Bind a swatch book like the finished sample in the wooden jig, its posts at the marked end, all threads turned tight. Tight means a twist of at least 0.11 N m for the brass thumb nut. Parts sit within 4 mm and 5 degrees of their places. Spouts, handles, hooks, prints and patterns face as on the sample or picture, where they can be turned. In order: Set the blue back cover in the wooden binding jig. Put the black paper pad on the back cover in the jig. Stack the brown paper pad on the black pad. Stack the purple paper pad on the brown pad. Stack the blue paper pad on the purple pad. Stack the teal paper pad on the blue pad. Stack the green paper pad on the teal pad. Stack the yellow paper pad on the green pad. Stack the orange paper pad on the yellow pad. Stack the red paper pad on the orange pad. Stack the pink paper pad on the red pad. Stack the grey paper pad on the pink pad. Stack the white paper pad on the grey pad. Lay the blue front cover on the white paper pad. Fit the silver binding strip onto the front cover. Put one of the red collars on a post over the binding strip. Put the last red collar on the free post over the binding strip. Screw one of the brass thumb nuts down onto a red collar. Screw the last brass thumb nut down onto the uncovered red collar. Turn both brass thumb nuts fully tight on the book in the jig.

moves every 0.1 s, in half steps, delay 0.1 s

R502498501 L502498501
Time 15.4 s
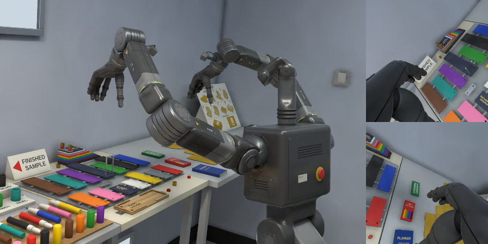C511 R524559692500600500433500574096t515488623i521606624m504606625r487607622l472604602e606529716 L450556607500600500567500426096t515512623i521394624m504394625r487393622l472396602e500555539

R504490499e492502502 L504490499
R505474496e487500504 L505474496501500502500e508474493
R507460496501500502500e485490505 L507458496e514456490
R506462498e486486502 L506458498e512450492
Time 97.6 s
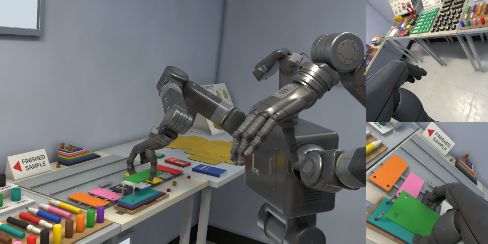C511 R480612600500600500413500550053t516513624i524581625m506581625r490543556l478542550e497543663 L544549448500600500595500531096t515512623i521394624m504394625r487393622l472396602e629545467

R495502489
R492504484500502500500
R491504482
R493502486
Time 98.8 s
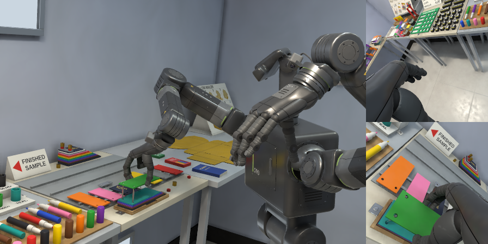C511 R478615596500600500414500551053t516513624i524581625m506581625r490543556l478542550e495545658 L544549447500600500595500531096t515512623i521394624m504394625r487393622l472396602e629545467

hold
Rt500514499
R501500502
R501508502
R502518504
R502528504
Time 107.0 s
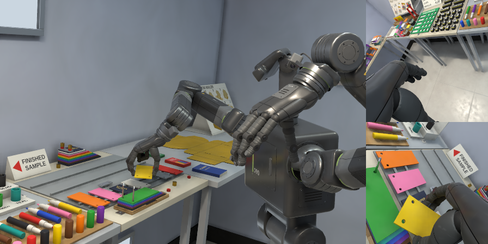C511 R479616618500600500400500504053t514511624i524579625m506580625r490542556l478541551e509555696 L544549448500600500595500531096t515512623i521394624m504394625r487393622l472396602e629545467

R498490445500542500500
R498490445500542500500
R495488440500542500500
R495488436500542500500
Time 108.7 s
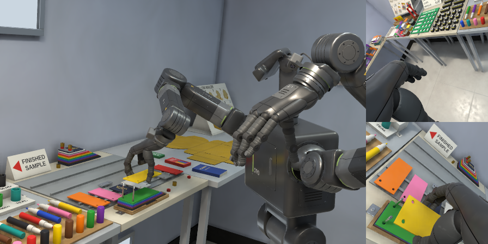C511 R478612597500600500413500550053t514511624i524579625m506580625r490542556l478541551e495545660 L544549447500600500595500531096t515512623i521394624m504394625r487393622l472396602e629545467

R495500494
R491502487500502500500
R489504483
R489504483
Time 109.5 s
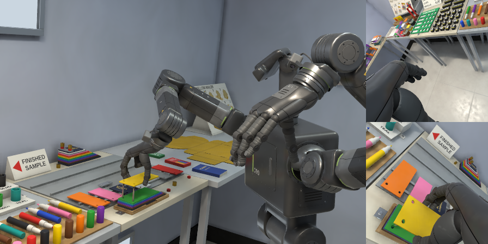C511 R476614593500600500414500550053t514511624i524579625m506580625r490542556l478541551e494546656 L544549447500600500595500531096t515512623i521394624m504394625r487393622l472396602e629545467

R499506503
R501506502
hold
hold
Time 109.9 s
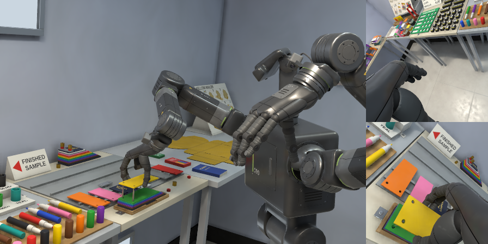C511 R476615593500600500414500550053t514511624i524579625m506580625r490542556l478541551e493547656 L544549447500600500595500531096t515512623i521394624m504394625r487393622l472396602e629545467

hold
R499514503
R499530503
R502542504
R501540502t501511499i499495499m500495499l500501500
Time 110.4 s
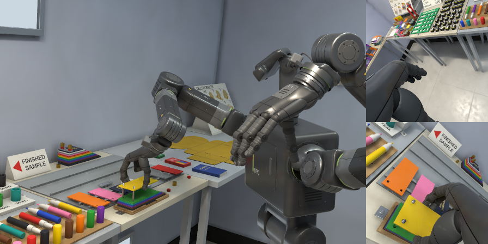C511 R476620593500600500414500550053t514511624i524579625m506580625r490542556l478541551e492550655 L544549447500600500595500531096t515512623i521394624m504394625r487393622l472396602e629545467

R501532502t500504500i500498500m500498500e495512489
R501520502t500499500i500501500m500501500l500499500
R501510502t500499500i500501500l500499500
R503506501t500498500i500502500m500502500
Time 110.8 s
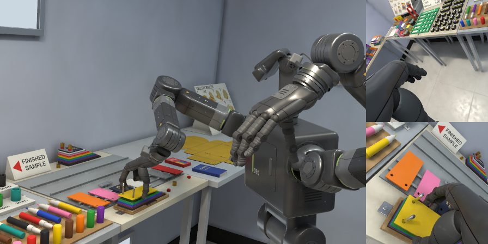C511 R475626593500600500414499551056t514510624i524580625m506581625r490542556l478541551e491552654 L544549447500600500595500531096t515512623i521394624m504394625r487393622l472396602e629545467

Rt500498500i500503500m500503500
Rt500497500
Rt500499500i500503500m500503500r500499502l501500502
Rr500498506l501499503
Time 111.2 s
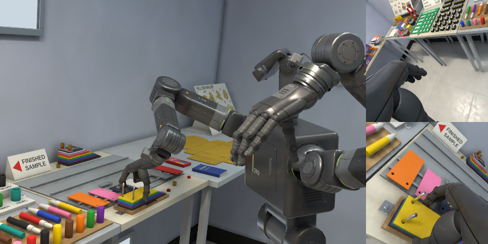C511 R476626592500600500414499550061t514507624i524583625m506584625r490542556l478541551e491552653 L544549447500600500595500531096t515512623i521394624m504394625r487393622l472396602e629545467

Rt501501500r500500505
R501488502500498500500r500499503l500499505
R499468503500494500500r500500502
R497456504500484500500t500501500
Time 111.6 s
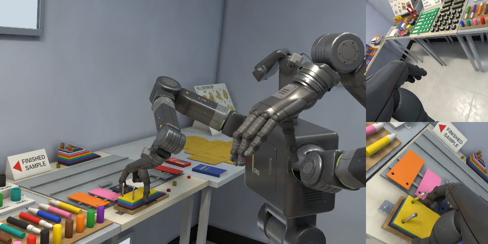C511 R476625592500600501413500550062t515508624i524585625m506585625r490541561l478539556e492551654 L544549447500600500595500531096t515512623i521394624m504394625r487393622l472396602e629545467

R493458504500472500500r500500502l501500502
R489468501500462500500r500500502
R484478499500460500500l501500502e511490537
R481488498498460501500r500500502
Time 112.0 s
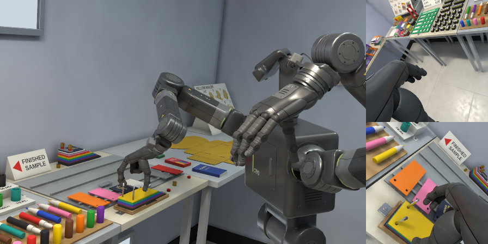C511 R474617592500600501405499531062t515508624i524585625m506585625r490541564l479539558e494548661 L544549447500600500595500531096t515512623i521394624m504394625r487393622l472396602e629545467

R478494500498460501500r500500502l500500501
R475500499500458500500
R472504498500458500500
R472508498500458500500
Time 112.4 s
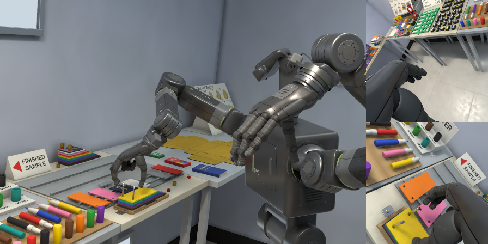C511 R469617592500600501400500502062t515508624i524585625m506585625r490541565l479539560e495550669 L544549447500600500595500531096t515512623i521394624m504394625r487393622l472396602e629545467

R472508498498460501500
R472508498498460501500e507516532
R470508499498458501500e508514530
R472508498500458500500e505516524
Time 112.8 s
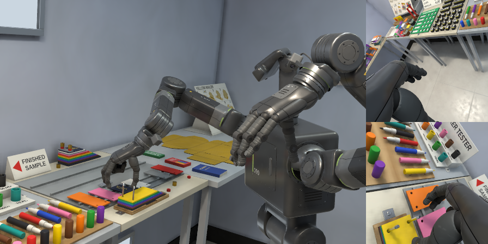C511 R463619591499600500404499474061t515508624i524585625m506585625r490541566l479539560e497554675 L544549447500600500595500531096t515512623i521394624m504394625r487393622l472396602e629546467

R470508499500460500500e503518521
R470510499500460500500e503514514
R470512499497458499500
R470510497498458501500
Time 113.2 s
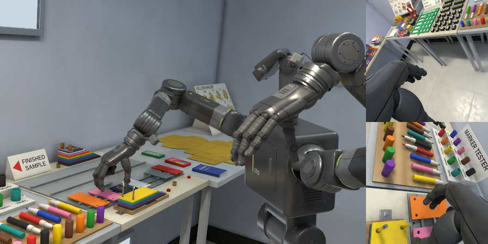C511 R457621590500600501415500447061t515508624i524585625m506585625r490541566l479539560e497557679 L544549447500600500595500531096t515512623i521394624m504394625r487393622l472396602e629546467

R467508496498458501500
R465510497500458500500
R461512497500458500500
R461514497500462500500
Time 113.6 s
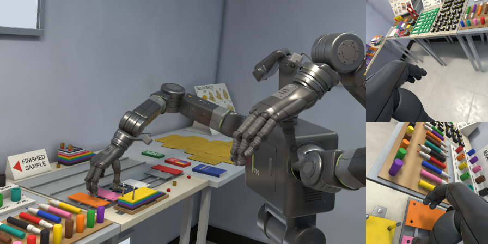C511 R450623589500600500434500425061t515508624i524585625m506585625r490541566l479539560e496562678 L544549447500600500595500531096t515512623i521394624m504394625r487393622l472396602e629546467

R462512496498468501500
R472508498498478501500
R487504500
R498500501501496502500
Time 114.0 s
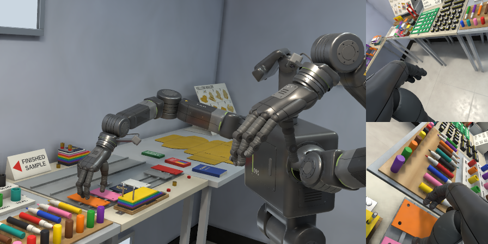C511 R444626588500600499450500414061t515508624i524585625m506585625r490541566l479539560e494566676 L544549447500600500595500531096t515512623i521394624m504394625r487393622l472396602e629546467

hold
hold
hold
hold
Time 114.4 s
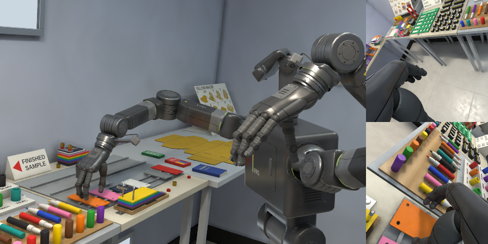C511 R444626588500600500450500413061t515508624i524585625m506585625r490541566l479539560e494566676 L544549447500600500595500531096t515512623i521394624m504394625r487393622l472396602e629545467

R502510504
R502520504e499502498
R504528503
R503524501t500503500i500497500m500497500
R502518504t500505500i500495500m500495500
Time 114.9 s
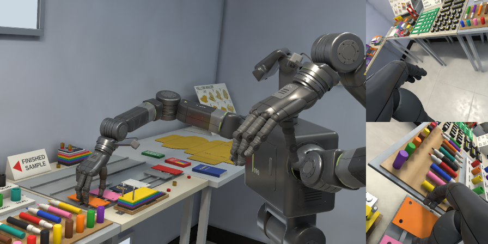C511 R444630588500600500450500413061t515508624i524585625m506585625r490541566l479539560e493567675 L544549447500600500595500531096t515512623i521394624m504394625r487393622l472396602e629545467

R499506503i500495500
Rt500504500i500495500m500495500
Rt500503500i500499500m500499500
Rt500508499i499497500m500497499r500500499l500500498
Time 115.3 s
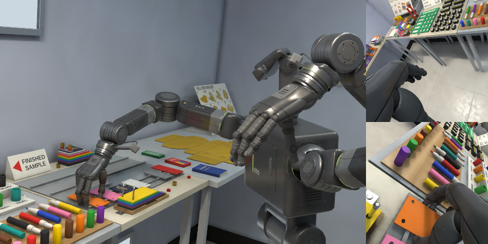C511 R444632588500600500450500413055t515511624i524581625m506581625r490541565l479539559e493568675 L544549447500600500595500531096t515512623i521394624m504394625r487393622l472396602e629545467

R502494504t501513499i499495500m500495499r500500497
R502476504500504500500t501514499l501500497
R499452503500510500500t501514499i500492500m500493499r500500497
R501432502500522500500i500492499m500492499r499500497l501501497
R501426502500532500500e512446501
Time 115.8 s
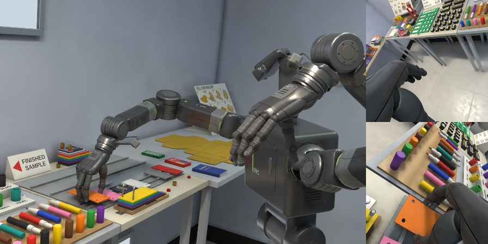C511 R443624588500600500444500417053t515512625i524581626m506581625r490541562l479539556e494564676 L544549447500600500595500531096t515512623i521394624m504394625r487393622l472396602e629545467

R503430501500540500500r500500497l500500498
R504436503500542500500r500501497l500500498
R508448503500542500500
R511454504500542500500r500501497l500501498
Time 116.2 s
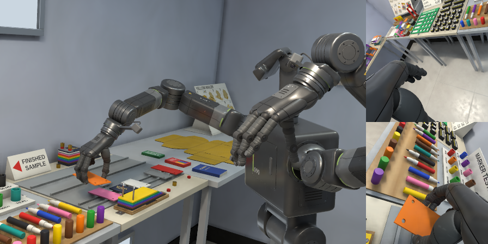C511 R444612588500600500423500436053t515512625i524580625m506580625r490541558l479540553e496554675 L544549447500600500595500531096t515512623i521394624m504394625r487393622l472396602e629545467

R516462505500542500500
R520468508500542500500
R527476509500540500500r499501499l500501499e510466488
R529480510500542500500e511464486
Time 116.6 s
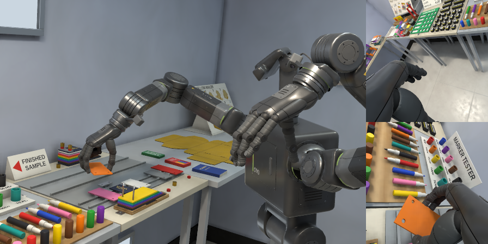C511 R448605589500600500408500461053t515512625i524580625m506580625r490542557l478541552e498547673 L544549447500600500595500531096t515512623i521394624m504394625r487393622l472396602e629545467

R534484510500542500500
R537488511500542500500
R542494513500542500500
R545498514500542500500
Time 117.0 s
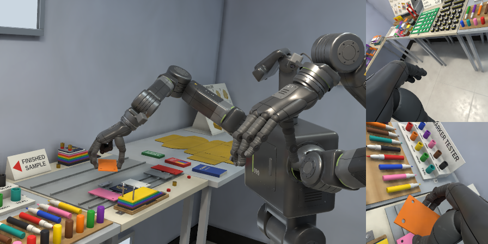C511 R455603591499600500401499490053t515512625i524580625m506580625r490542556l478541551e500542670 L544549447500600500595500531096t515512623i521394624m504394625r487393622l472396602e629545467

R546502513500540500500
R547506515502542499500e503478474
R547510515502542499500e503478470
R549514514500542500500e501482470
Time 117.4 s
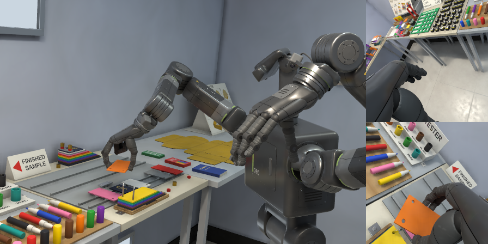C511 R465604593499600500402499519053t515512625i524580625m506580625r490542556l478541551e500538665 L544549447500600500595500531096t515512623i521394624m504394625r487393622l472396602e629545467

R552522515499542498500e498488470
R553526516500540500500
R550530515502534499500
R539526512500524500500
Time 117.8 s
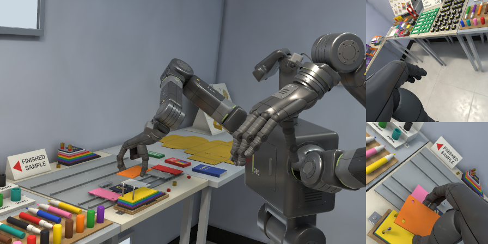C511 R475610596499600500411499545053t515512625i524580625m506580625r490542556l478541551e500536659 L544549447500600500595500531096t515512623i521394624m504394625r487393622l472396602e629545467

R521516507499514498500
R509506505
hold
hold
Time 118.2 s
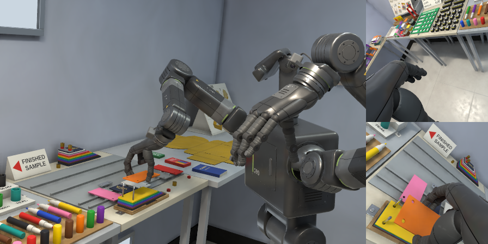C511 R478612597500600500414500550053t515512625i524580625m506580625r490542556l478541551e499537658 L544549447500600500595500531096t515512623i521394624m504394625r487393622l472396602e629545467

R496500493502498499500
R492504484
R490504480504500498500
R490504480
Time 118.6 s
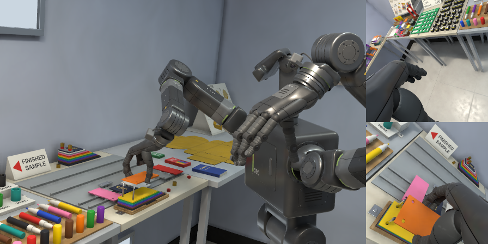C511 R477613594500600502413500550053t515512625i524580625m506580625r490542556l478541551e498537655 L544549447500600500595500531096t515512623i521394624m504394625r487393622l472396602e629545467

R495504489
R497504499
R499504503500500500500
R501504502
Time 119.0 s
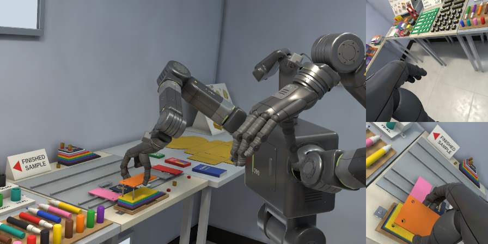C511 R476614592501600502413500550053t515512625i524580625m506580625r490542556l478541551e497538653 L544549447500600500595500531096t515512623i521394624m504394625r487393622l472396602e629545467

R501506502
R501506502
hold
hold
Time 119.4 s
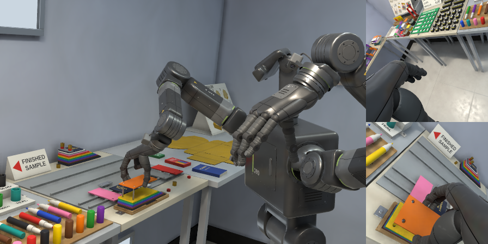C511 R476615592501600503413499550053t515512625i524580625m506580625r490542556l478541551e497539652 L544549447500600500595500531096t515512623i521394624m504394625r487393622l472396602e629545467

hold
R500512504
R500526504
R501536502
R501536502t500511499i499495500m500495499e492512488
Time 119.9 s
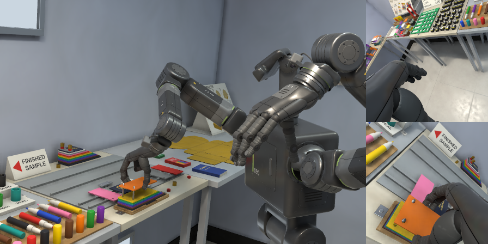C511 R476619593501600503413500550053t515512625i524580625m506580626r490542556l478541551e496541651 L544549447500600500595500531096t515512623i521394624m504394625r487393622l472396602e629545467

R501528502t500504500i500498500m500498500
R501518502t500499500i500501500m500501500
R501510502t500499500i500501500m500501500
R501506502t500498500i500502500m500502500
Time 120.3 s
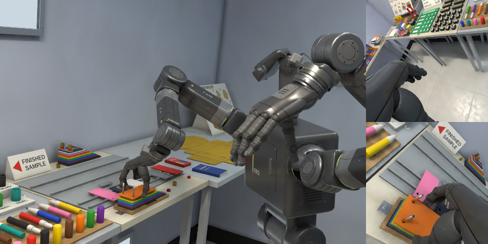C511 R476624592501600503413500550056t515511625i524581625m506581626r490542556l478541551e495543650 L544549447500600500595500531096t515512623i521394624m504394625r487393622l472396602e629545467

Rt500498500i500502500m500502500
Rt500497500i500503500m500503500
Rt500499500r500499502l500499501
hold
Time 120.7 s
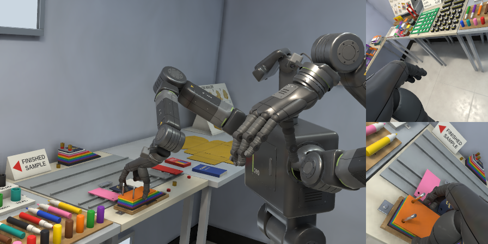C511 R476625592501600503413499550061t515508625i524584625m506585626r490542557l478541552e494543650 L544549447500600500595500531096t515512623i521394624m504394625r487393622l472396602e629545467

Rr500499506l501498505
R502486504r500499504l500500504
R502466504500496500500l501499503
R501458524500488500500r500500502l500500502
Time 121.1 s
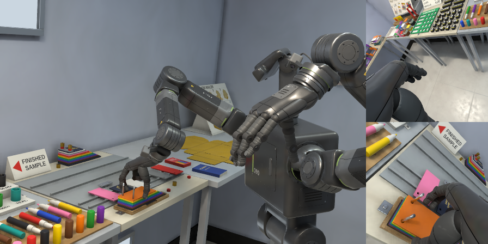C511 R476622592501600503413500549062t515508625i524585625m506585626r490540562l478540556e495542651 L544549447500600500595500531096t515512623i521394624m504394625r487393622l472396602e629545467

R498466563500478500500r500500502
R496482596497468499500l500500502e533498626
R496498609497464499500r500500502e541518647
R499504606500462500500r500500502l501500502e544552652
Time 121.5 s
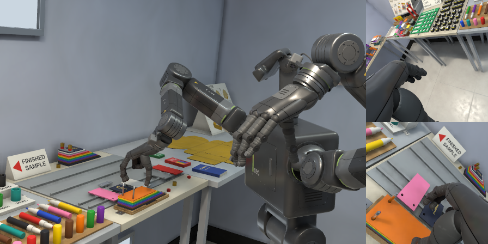C511 R475618608501600502405500531062t515508625i524585625m506585626r490540564l478539558e501541674 L544549448500600500595500531096t515512623i521394624m504394625r487393622l472396602e629545467

R502508599500460500500r500500502e556576653
R503508592500460500500e569588644
R505508587500460500500
R508506583500460500500
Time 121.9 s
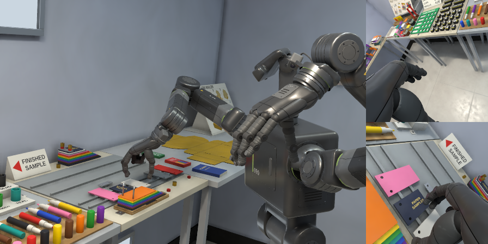C511 R476620627500600502400500503062t515508625i524585625m506585626r490541566l479540559e515558703 L544549448500600500595500531096t515512623i521394624m504394625r487393622l472396602e629545467

R510506580498460501500
R513506576498460501500
R513506576500460500500
R517506574500460500500
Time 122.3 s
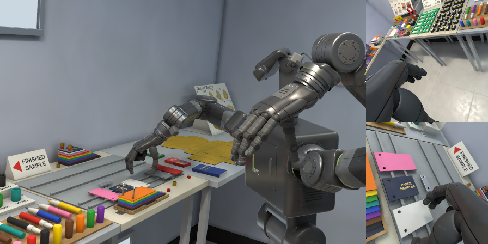C511 R478621643499600501403500476062t515508625i524585625m506585626r490541566l479540559e537576720 L544549448500600500595500531096t515512623i521394624m504394625r487393622l472396602e629545467

R518506572500460500500
R521506570500460500500
R524506571502460499500
R528506571500460500500
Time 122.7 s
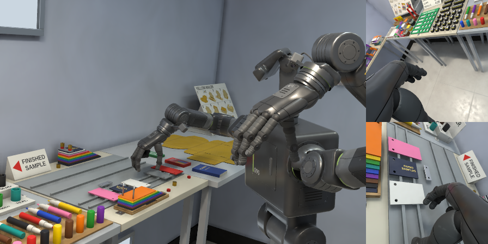C511 R483622657499600500413500450062t515508625i524585625m506585626r490541566l479540559e556592724 L544549448500600500595500531096t515512623i521394624m504394625r487393622l472396602e629545467

R532506569500460500500
R535508572499458498500
R539508574502458499500
R546510580502460499500e555534489
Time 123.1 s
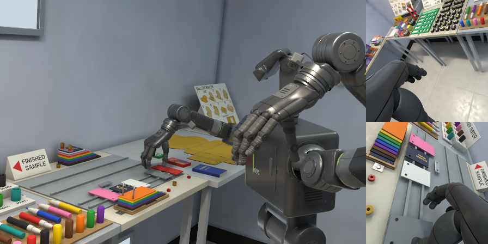C511 R490624672499600500431499428062t515508625i524585625m506585626r490541566l479540559e570601723 L545549448500600500595500531096t515512623i521394624m504394625r487393622l472396602e629545467

R552510582500462500500e551534486
R547508573499468498500e539524488
R537504557502476499500e527514491
R522502536502486499500
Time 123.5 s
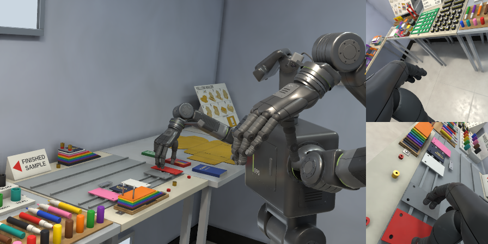C511 R500625686499600499448499415062t515508625i524585625m506585626r490541566l479540559e579606720 L545548448500600500595500531096t515512623i521394624m504394625r487393622l472396602e629545467

R510502515
hold
hold
hold
hold
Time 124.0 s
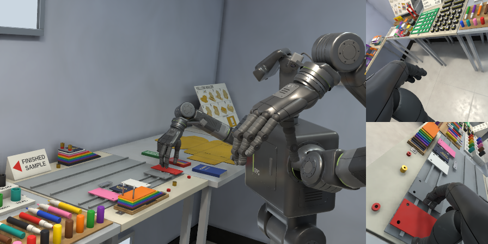C511 R501626688500600499450499413062t515508625i524585625m506585626r490541566l479540559e580607720 L545549448500600500595500531096t515512623i521394624m504394625r487393622l472396602e629545467

hold
R496500497
R495500498
hold
R497500499
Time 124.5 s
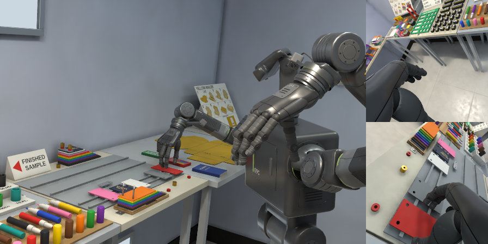C511 R501626688500600500450499413062t515508625i524585625m506585626r490541566l479540559e580607720 L545549448500600500595500531096t515512623i521394624m504394625r487393622l472396602e629545467

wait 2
R499512498
R499524498
R500530500
R499528498t500502500i500497500m500497500
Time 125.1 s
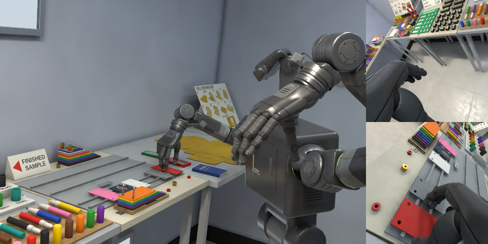C511 R501629688500600500450500413062t515508625i524585625m506585626r490541566l479540559e581607720 L545549448500600500595500531096t515512623i521394624m504394625r487393622l472396602e629545467

R497518499t500504500i500495500m500495500
Rt500504500m500495500
Rt500504500i500495500m500494500
Rt500501500i500499500m500499500
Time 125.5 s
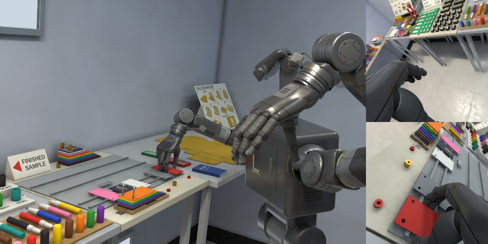C511 R501632688500600500450499413055t515510625i524581626m506580626r490541566l479540559e582607719 L545549448500600500595500531096t515512623i521394624m504394625r487393622l472396602e629545467

Rt500506500i500498500m500497499r500500499l500500499
R498496501t500512499i499496500m500496499r500500497l500500497
R497478499t500514498i499494499m500494498e492500502
R495458494500506500500r500500497l501501497e484496504
R480448474500518500500t501514498i500492499m500492498r500500497l501501498e475486508
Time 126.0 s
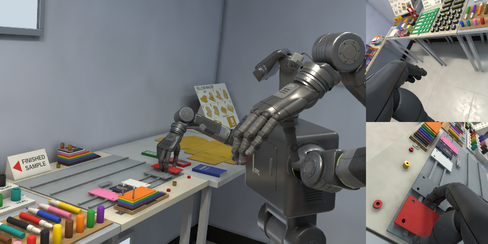C511 R501628688500600500449499414054t515512624i523580625m506580625r490540563l479540556e581607720 L545549448500600500595500531096t515512623i521394624m504394625r487393622l472396602e629546467

R466448454500530500500t501514499l501501498e468480511
R456462437500536500500r500500497l500500498e460474513
R449478429500540500500e455472513
R453490427500540500500r500501497l500500498e452470511
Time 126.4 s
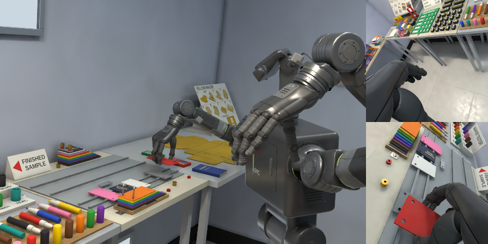C511 R493620677500600500430500428053t515512624i524580625m507580625r490540559l479540554e573602722 L545549448500600500595500531096t515512623i521394624m504394625r487393622l472396602e629545467

R457492430500540500500
R463492434498540501500
R465492435498542501500r500501498l500501498
R470492435500542500500
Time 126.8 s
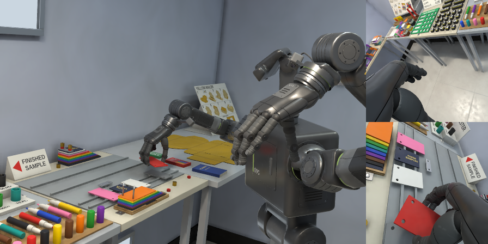C511 R485619663500600500413500451053t515511624i524580625m507580625r490541557l478541552e562594724 L545549448500600500595500531096t515512623i521394624m504394625r487393622l472396602e629545467

R472492434500540500500
R473490433498540501500
R478492433498542501500
R482492431500542500500
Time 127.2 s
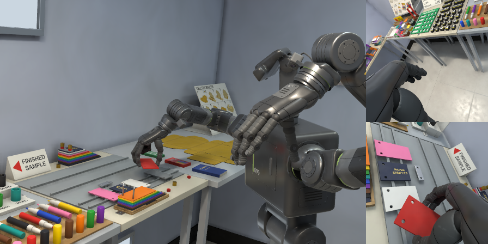C511 R480617649500600500403500477053t515511624i524580625m507580625r490542556l478542551e544581722 L544549448500600500595500531096t515512623i521394624m504394625r487393622l472396602e629545467

R485492429500540500500
R488492426500540500500
R489490423498540501500e391418420
R491490418498542501500e391418402
